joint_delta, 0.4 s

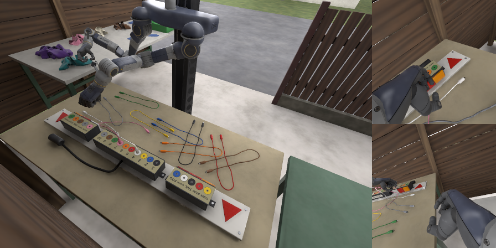R joints 78 40 -22 79 83 -107 -2, 397 -429 923, 7 81 -58, 100 -9 0, 11, tips 17 29 106, 18 66 108, 6 44 75, -10 40 66, -22 39 60. L joints -57 69 71 76 -42 -69 -14, 608 -27 887, -1 -23 -97, -100 8 -1, 11, tips 18 -28 107, 17 -66 108, 6 -43 74, -10 -41 66, -22 -39 59. Torso joints 506. Base. Camera 861 804 1482, -57 -43 -70, -65 76 6

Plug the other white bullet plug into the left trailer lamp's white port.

R500500500501500500502499t500500500i500500500m500500500r500500500l500500500 L440478552402471672767501t500500500i500500500m500500500r500500501l500500500 T499 B500500500
